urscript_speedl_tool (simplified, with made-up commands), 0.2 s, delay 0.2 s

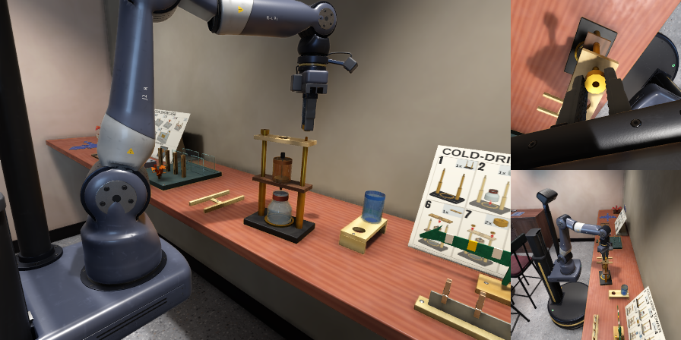R 128 70 674, 0 100 1, 5 1 -100, 23. Base. Camera 360, 1 27 96, 100 -4 0

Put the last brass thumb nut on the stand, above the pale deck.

speedl(in_tool([0.003, 0.000, 0.022, 0.02, 0.00, 0.00]), a=5)
rq_move(226)
set_base([0.000, 0.000, 0.00])
